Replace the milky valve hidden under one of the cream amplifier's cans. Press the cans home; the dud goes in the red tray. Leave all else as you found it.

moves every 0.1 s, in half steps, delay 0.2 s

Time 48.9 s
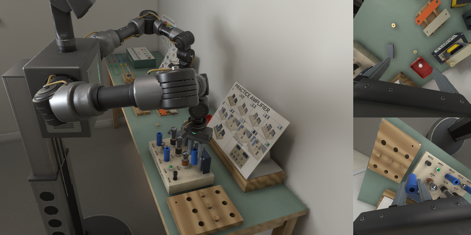C532 R521671464500600500411501545027e505577413 L515669599500600500560500580110e464581626

R438500593e506502582
R440500593e504504584
R442500591e498502590
R440502593
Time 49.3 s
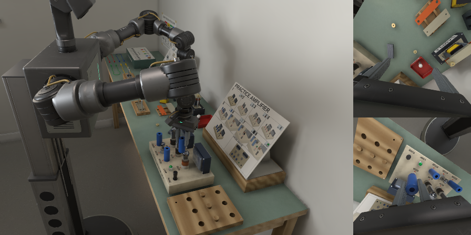C532 R509671483500600500411501545027e506577430 L515669599500600500560500580110e464581626

R440508591
R442522587
R450536577
R467542551
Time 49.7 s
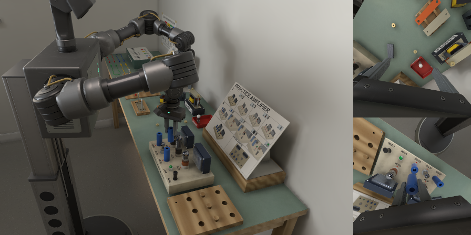C532 R497672501500600499411500545027e505579449 L515669599500600500560500580110e464581626

R483542526
R496528506
hold
hold
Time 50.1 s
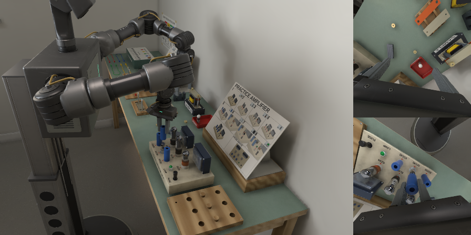C532 R491681511500600500411500545027e504586457 L515670599500600500560500580110e464581626

hold
hold
R500516498
R500532496
